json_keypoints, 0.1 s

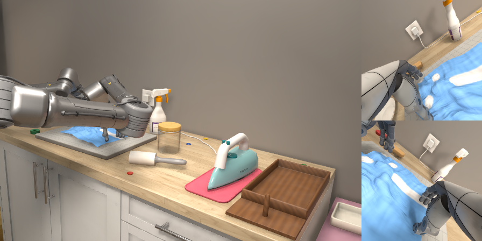R 681 14 37, 1 0 -100, 100 3 1, 58, tips 13 13 134, 25 88 135, 6 88 135, -11 88 131. L 732 226 67, 2 0 -100, -100 -8 -2, 99, tips 9 7 134, 25 -108 135, 7 -108 135, -11 -109 132. Base. Camera -236 -995 471, 79 56 -25, 59 -81 5
{"right": {"points": [679.4, 14.2, 156.6, 641.5, 12.7, 36.2, 719.6, 15.2, 37.0], "thumb": [12.5, 13.3, 133.6], "index": [24.7, 87.8, 135.3], "middle": [6.4, 87.5, 135.1], "ring": [-11.3, 88.2, 131.3]}, "left": {"points": [729.6, 226.4, 186.5, 672.7, 221.8, 65.3, 791.3, 230.9, 67.7], "thumb": [9.2, 7.0, 133.8], "index": [24.7, -108.1, 135.2], "middle": [6.7, -108.2, 135.5], "ring": [-11.3, -108.6, 131.5]}, "base": [0.0, 0.0, 0.000]}

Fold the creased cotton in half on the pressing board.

{"right": {"points": [679.7, 13.7, 153.9, 642.6, 12.1, 33.4, 720.1, 14.5, 34.4], "thumb": [12.4, 15.3, 133.3], "index": [24.7, 88.3, 135.3], "middle": [6.4, 88.7, 136.0], "ring": [-11.2, 88.1, 131.4]}, "left": {"points": [707.8, 231.7, 199.3, 651.0, 229.0, 78.2, 769.3, 234.0, 80.5], "thumb": [9.5, 6.8, 133.9], "index": [24.8, -108.2, 135.1], "middle": [6.7, -107.9, 134.7], "ring": [-11.3, -108.8, 131.5]}, "base": [0.0, 0.1, 0.000]}
